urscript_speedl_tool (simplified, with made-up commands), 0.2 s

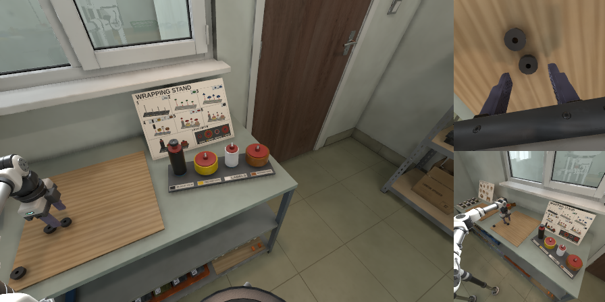R -550 594 341, 0 100 2, -32 -2 95, 52. Base. Camera 658, 0 67 74, 100 0 0

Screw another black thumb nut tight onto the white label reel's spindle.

speedl(in_tool([0.004, -0.007, 0.080, 0.00, 0.00, 0.00]), a=5)
rq_move(134)
set_base([0.000, 0.000, 0.00])
